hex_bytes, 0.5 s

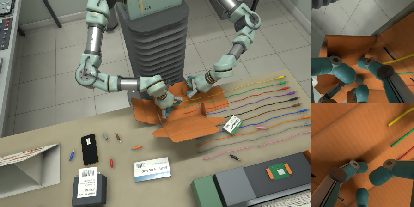R 20 929 487, 30 95 1, 64 -19 -74, 11, tips 0 2 144, 17 10 109, -17 9 108. L 114 910 571, -58 82 3, 81 58 -6, 10, tips 0 -1 147, 17 -9 108, -17 -10 108. Base. Camera 944, -6 87 49, 100 7 0

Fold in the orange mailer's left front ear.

805801800800800800C9E80080080080080080080080080081F9A5625A6C60A525EDB80080280D800800800800800800800800800
